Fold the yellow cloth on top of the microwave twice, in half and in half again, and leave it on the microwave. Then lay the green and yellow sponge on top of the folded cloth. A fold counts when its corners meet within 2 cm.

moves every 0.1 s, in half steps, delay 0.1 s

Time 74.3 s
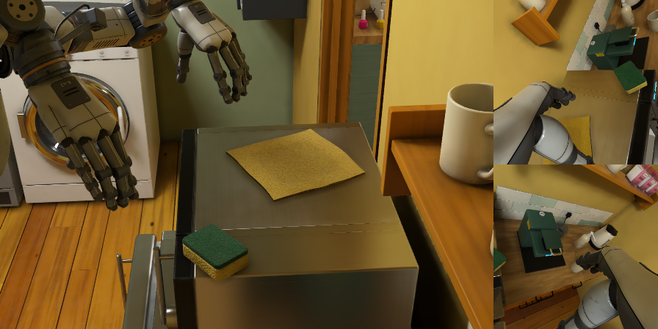C532 R449617438501600500575499434096t515488623i521606624m504606625r487607622l472604602e380580408 L478622515500600501426500567096t515512623i521394624m504394625r487393622l472396602e443617579

hold
R500496500 L500496500
R500484500e500484500 L500484500e500484500
R500468500e500466500 L500468500e500468500
R500454500e500456500 L500454500e502454499
R500448500e498454501 L500448500e504452499
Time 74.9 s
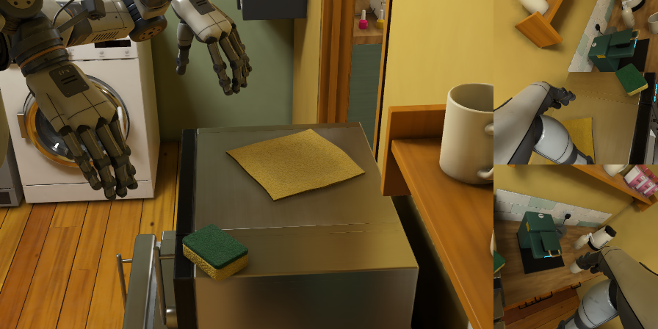C532 R449611438501600500575499434096t515488623i521606624m504606625r487607622l472604602e380574409 L478616515500600501426499567096t515512623i521394624m504394625r487393622l472396602e443611579

R500452500e500456503 L500452500e503454500
R500460500e500462500 L500460500e500462500
R500462500e500462500 L500462500e500462500
R500462500e500462500 L500462500e500462500
R500464500e500462500 L500464500e500462500
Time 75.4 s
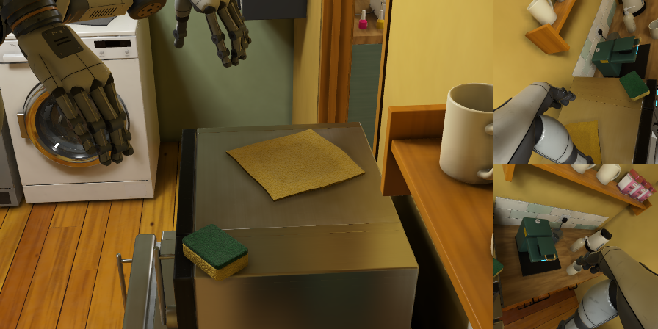C532 R449600438501600500575499434096t515488623i521606624m504606625r487607622l472604602e380565409 L478605515500600501426499567096t515512623i521394624m504394625r487393622l472396602e444601579

R500466500e502464499 L500466500e498464501
R500468500e502462499 L500468500e496466501
R500478500e500470497 L500478500e494474502
R500490500
hold
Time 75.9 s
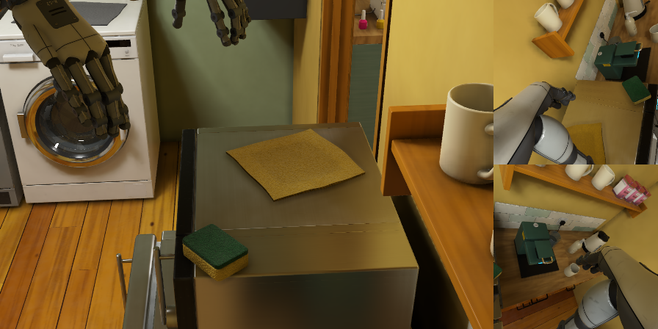C532 R449592438501600500575499434096t515488623i521606624m504606625r487607622l472604602e380555408 L478598515500600501426500567096t515512623i521394624m504394625r487393622l472396602e443592579

hold
hold
L500498500
L501504502500498500500t500492501i500507501m500508500r500508500l500506503
L505520503500490500500t500489501i500512501m500512500r500512500l500509505
L509540505500482500500t500486501i500514501m500512500r500512500
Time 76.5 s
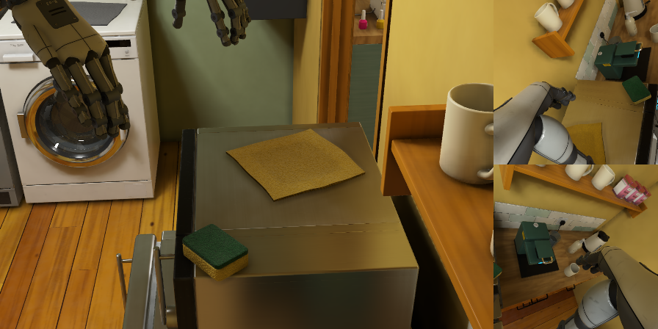C532 R449592438501600500575499434096t515488623i521606624m504606625r487607622l472604602e380555408 L478598515500600501425500566093t515507624i521400625m504399625r488398622l472399604e442593580

L515562509500474500500t500488500i500511500m500512500r500512500l501506503
L519576510498468501500t500488500i500511500m500512500r500512500l501509503
L520582512500464503500t500488500i500510500m500512500r500512500l500511502
L521584514501462502500t500495500i500501500m500501500r500505500l500507501
L521584514500464500500t500501500i500501500m500501500l500504499
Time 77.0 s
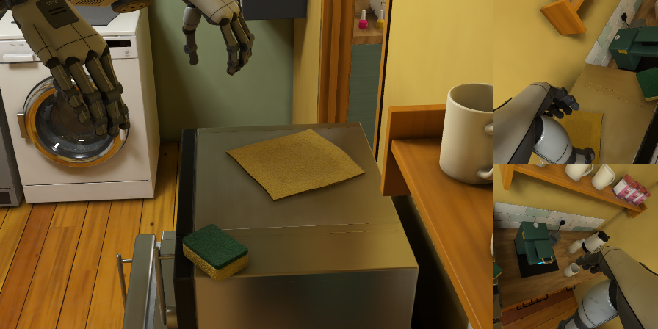C532 R449592438501600500575499434096t515488623i521606624m504606625r487607622l472604602e380555408 L483617517498600500410498543054t515488625i521418626m504418625r488418622l473415610e435601581

L520580512500464500500t500499500i500502500m500502500r500503500l500503499
L521576514500462500500t501484498i500510499m500507499e488504504
L523566515500462500500t500496500i500504500m500504500l500501500e497496503
L523558515500462500500
L524552514500462500500i500498500
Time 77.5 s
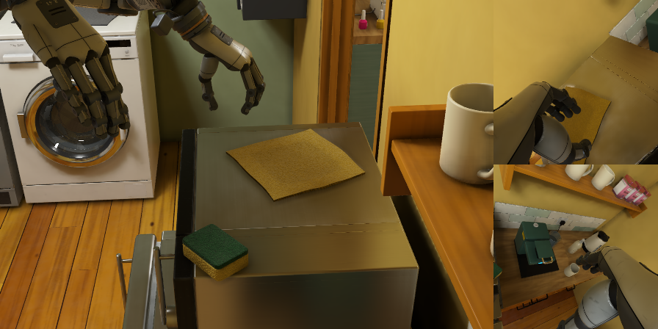C532 R449592438501600500575499434096t515488623i521606624m504606625r487607622l472604602e380555408 L488637521497600500400497510043t516481624i521423625m504422625r488421622l473419609e433603582

L524546514500464500500
L524542517500464500500
L524540517500462500500
L524536517500462500500
L524534514500464500500
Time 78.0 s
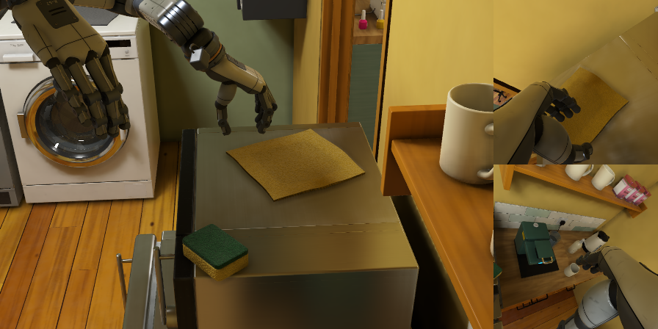C532 R449592438501600500575499434096t515488623i521606624m504606625r487607622l472604602e380555408 L494648525497600499402497479047t515484625i521422625m504421625r488421622l473419609e437602580

L521530514500468500500
L514522511500476500500e518498488
L509514508500484500500
L505506503
hold
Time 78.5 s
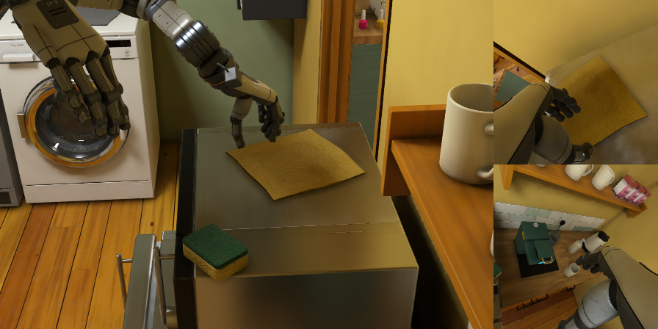C532 R449592438501600500575499434096t515488623i521606624m504606625r487607622l472604602e380555408 L498656528497600499411497454047t515484625i521422625m504421625r488421622l473419609e443601576

hold
hold
L500514497498500501500
L502532493
L502544493
L503548495
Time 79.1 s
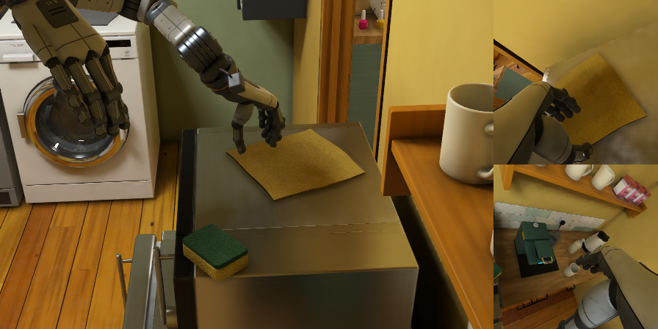C532 R449592438501600500575499434096t515488623i521606624m504606625r487607622l472604602e380555409 L499660527497600498411496454047t515484625i521422625m504421625r488421622l473419609e442604575

L500546497
L502538499
L500526500
L500514500
L500506500
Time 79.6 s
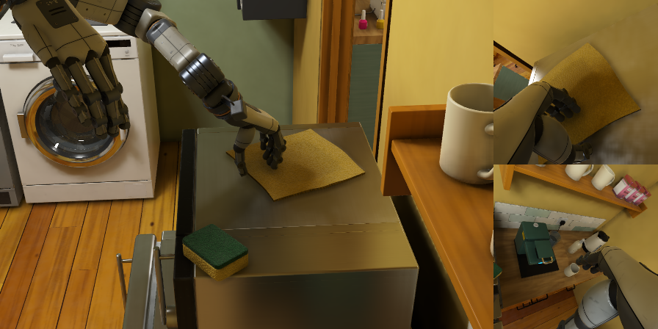C532 R449592438501600500575499434096t515488623i521606624m504606625r487607622l472604602e380555409 L499670526496600498411496454047t515484625i521422625m504421625r488421622l473419609e441609573

L500504500
L500506500
L500506500
L500506500
hold
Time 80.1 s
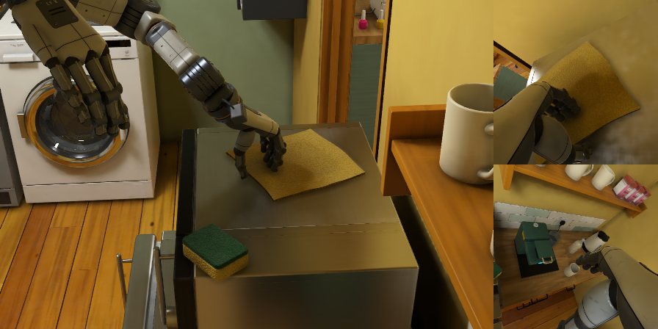C532 R449592438501600500575499434096t515488623i521606624m504606625r487607622l472604602e380555408 L499671526497600498411497454047t515484625i521422625m504422625r488421622l473419609e441610572

hold
L495506497498502501500
L484506490498512501500
L470506483498524501500i500499501
L461506478498532501500
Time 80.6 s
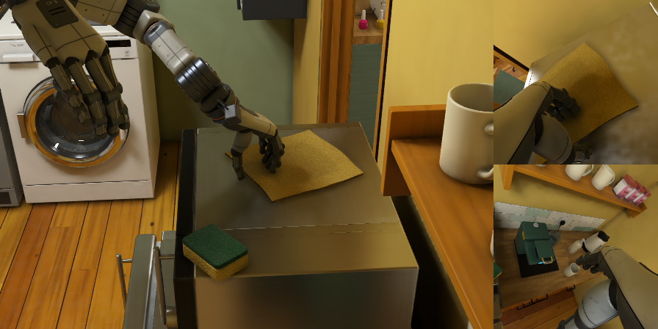C532 R449592438501600500575499434096t515488623i521606624m504606625r487607622l472604602e380555408 L496671525498600498408497462048t515484625i521421625m504421625r488421622l473419609e440609574

L457506476498536501500
L456508474497536503500
L453508474497534503500i501502499
L446508475497532503500
L441508478497528503500
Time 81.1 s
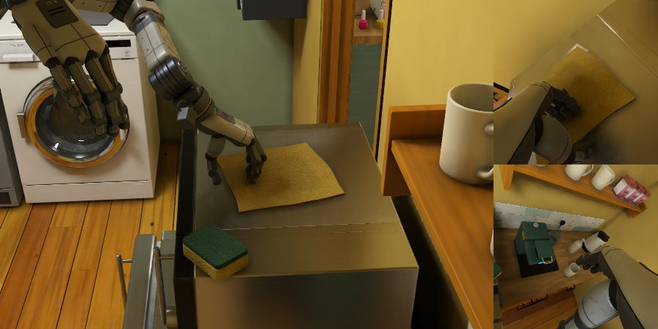C532 R449592438501600500575499434096t515488623i521606624m504606625r487607622l472604602e380555408 L485671518498600497400497492048t515484625i521421625m504422625r488421622l473419609e437603579

L440506480497524503500i500501500
L439506482500518503500m500500501
L437508487500514503500
L440508487500512503500
L448508490498510504500
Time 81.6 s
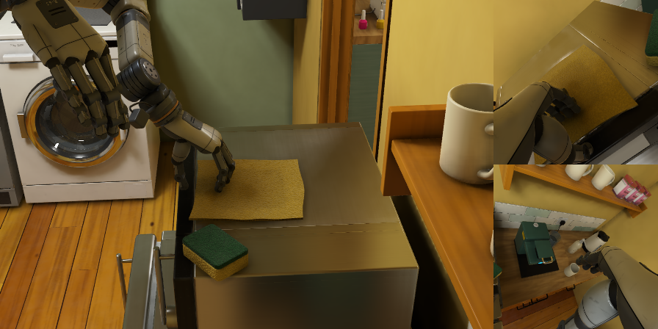C532 R449592438501600500575499434096t515488623i521606624m504606625r487607622l472604602e380555408 L470671513498600496400498508048t515484625i521422625m504421625r488421622l473419609e433602582

L461508493m499500501
L477508498501502504500
hold
hold
Lm500500502
L490510503499500493500
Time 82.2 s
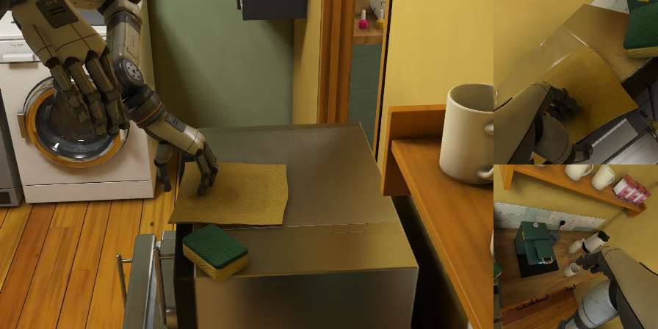C532 R449592438501600500575499434096t515488623i521606624m504606625r487607622l472604602e380555408 L465671512498600496401498511048t515484625i521422625m503421625r488421622l473419609e431603583

L484512503501498479500
L478514502502494470500m500501501
L479514499500494469500
L482512500500494469500i500499500
L482510500502494467500m501503499
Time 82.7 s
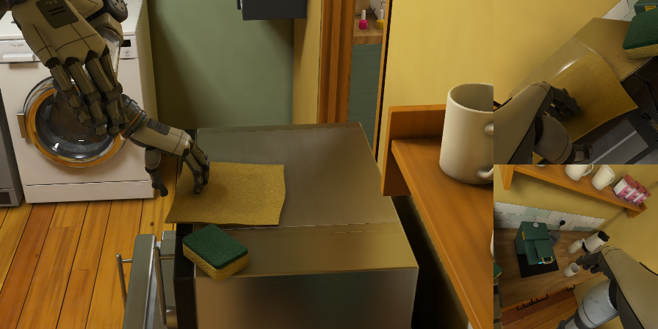C532 R449592438501600500575499434096t515488623i521606624m504606625r487607622l472604602e380555408 L463672512519598496402519508048t515484625i521422625m504420627r488421622l473419609e421612583

L484510500501494466500
L486510499499496464500
L486510499501496466500m500501499
L486514499501494466500m500500499
L489516499499494464500m500499500
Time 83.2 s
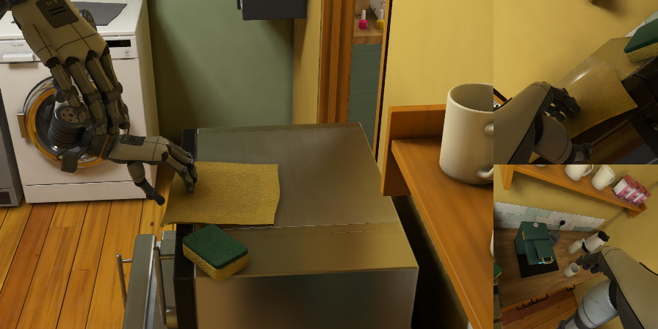C532 R449592438501600500575499434096t515488623i521606624m504606625r487607622l472604602e380555409 L459674512551586498414551503047t515484625i521421625m504423625r488421622l473419609e405624577

L490516498499496464500
L490516498501496466500
L490516498501496466500
L493516498501494466500
L493512498502494467500i500501500m499501500
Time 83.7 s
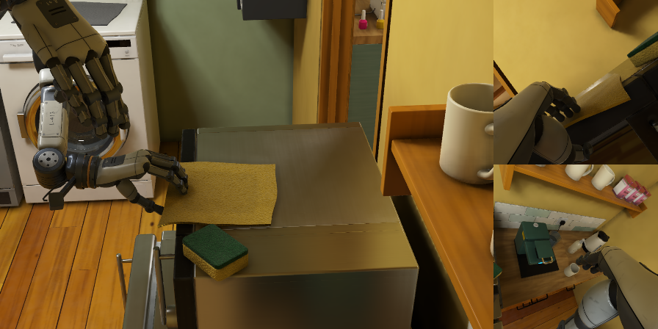C532 R449592438501600500575499434096t515488623i521606624m504606625r487607622l472604602e380555409 L457678511576565501435576500048t515484625i521421625m504421626r488421622l473419609e398632568

L496506498501498479500
hold
hold
L501500502500498500500m500501499
hold
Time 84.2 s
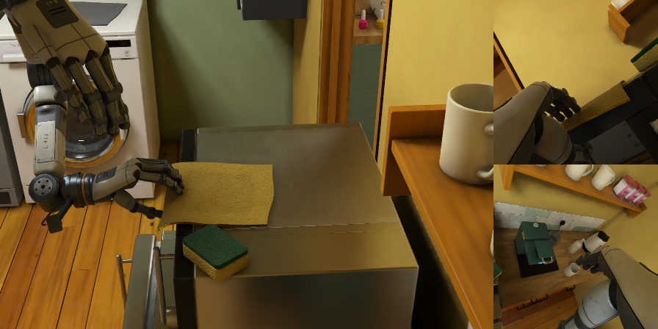C532 R449592438501600500575499434096t515488623i521606624m504606625r487607622l472604602e380555409 L457678511584554502446584499048t515484625i521422625m503421626r488421622l473419609e397635565

Lm501501499
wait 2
Lm500501500
Lt500495500i500505500m500504501r500505500l500505500
L500500500500502500500
L500498500500504500500t500495500i500505500m500504500r500505500l500505500
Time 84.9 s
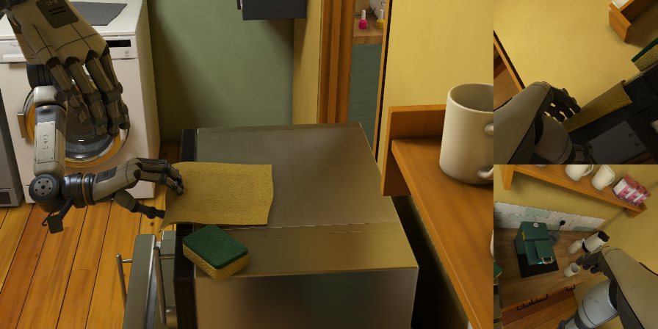C532 R449592438501600500575499434096t515488623i521606624m504606625r487607622l472604602e380555408 L457678511584554503446584498046t515483625i521423625m504423625r488422622l473420609e397635565

L500496500500506500500t500496500i500505500m500505500r500505500l500505500
L500496500500506500500t500496500i500505500m500505500r500505500l500505500
L500496500500506500500t500496500i500505500m500505500r500505500l500505500
L501494502t500495500i500506500m500506500r500505500l500505500
L501494502501506502500t500495500i500506500m500506500r500506500l500505500
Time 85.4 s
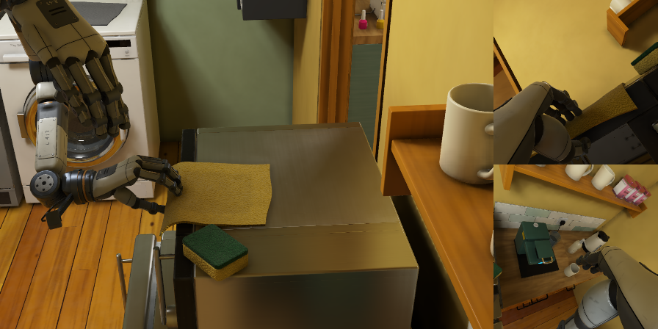C532 R449592438501600500575499434096t515488623i521606624m504606625r487607622l472604602e380555408 L457677511584554499446584501031t515476625i521429626m504429626r488431622l472430609e399633567

L503496500t500495500i500506500m500506500r500506500l500505500
L502496499498504501500t500495500i500507500m500506500r500506500l500505500
L500494500t500495499i500507499m500506499r500506500l500505500
L500494500t500495500i500508499m500507499r500506499l500505500
L503496500t500495500i500508499m500507499r500506499l500505500
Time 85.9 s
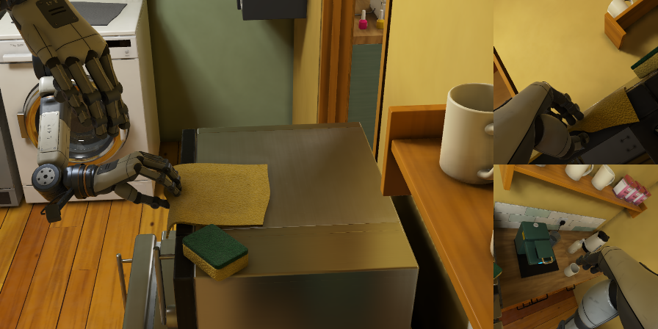C532 R449592438501600500575499434096t515488623i521606624m504606625r487607622l472604602e380555408 L457675511584554496446584503016t515469624i521437626m504437626r487440622l472438609e400631570

L503496500t500495500r500506500l500505500
L501496502t501493500i499507500m500506500r500505500l500505500
L500496500t501493499i499507499r500505500l500505500
L502496499t501493500i500509499m500506500r500506500l500505500
Lt501493499i500509498m500507499r500506500l500505500
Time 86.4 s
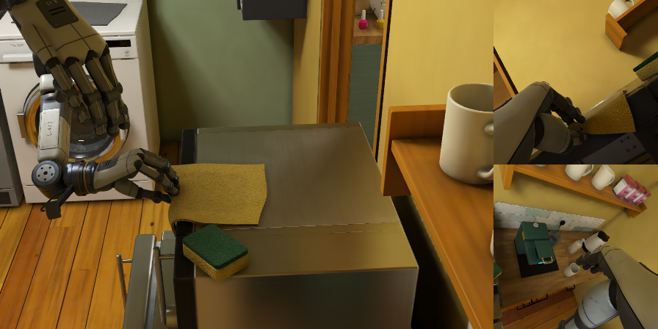C532 R449592438501600500575499434096t515488623i521606624m504606625r487607622l472604602e380555408 L458674511584554496446584503004t514463625i521444626m504444626r487448622l472446609e400631570

L501498502t501491499i500509498m500507499l501505500
Lt501495498i499505498m500508498
Lt501489497i499507498m500504498
Lt502485496i499509497m501505497
Lt502485496
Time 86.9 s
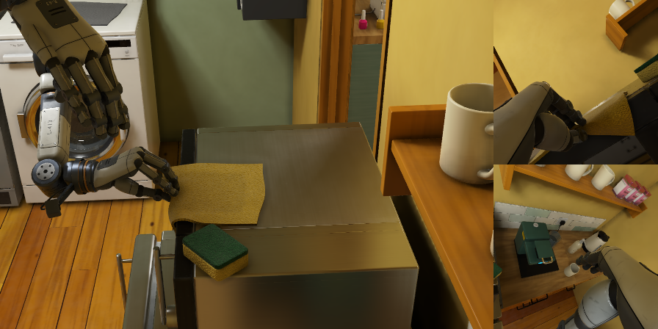C532 R449592438501600500575499434096t515488623i521606624m504606625r487607622l472604602e380555408 L458673511584554496446584503002t514464626i522447626m504447627r487452622l473452609e400631570

hold
hold
L502502499
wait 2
L504494499502496512500
L506486498503492526500
L506480498504492533500
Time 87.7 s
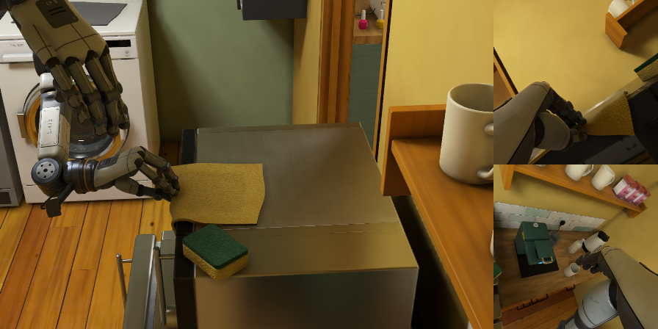C532 R449592438501600500575499434096t515488623i521606624m504606625r487607622l472604602e380555408 L458672511581559498441581502001t514464626i522447626m504447627r487453622l473452609e400629572

L507478499502492534500
L509478498502494534500
L510480500505496535500
L512482498505496535500e519492508
L512482498503496536500
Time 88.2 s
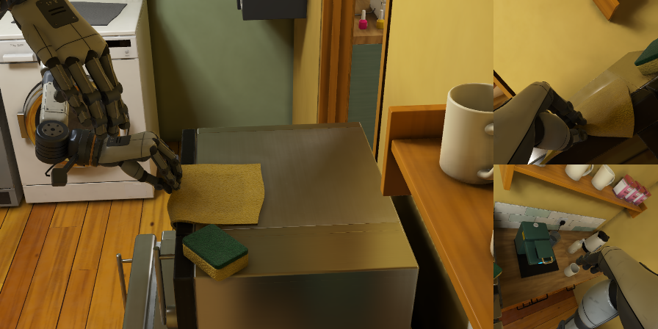C532 R449592438501600500575499434096t515488623i521606624m504606625r487607622l472604602e380555408 L460668511557582505418557501001t514464626i522448626m504448626r487453622l473452609e402626575

L513482497503498536500
L513482500502498534500
L513484500502498534500
L514484499503498536500
L519486498505500535500
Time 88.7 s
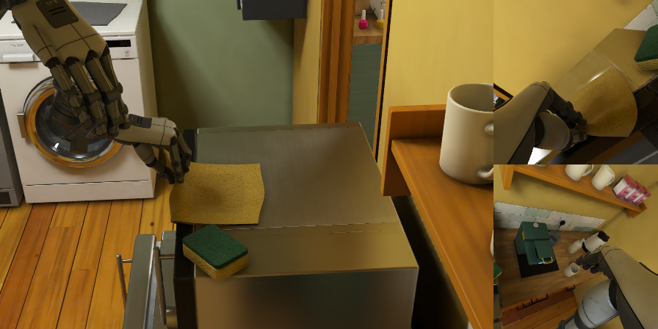C532 R449592438501600500575499434096t515488623i521606624m504606625r487607622l472604602e380555408 L462664511528596509404528500001t514464626i522448626m504448626r487453622l473452609e409627573

L524486498505500537500
L531488500505500537500
L536488499503500536500
L536490499503500536500
L536492499503500536500
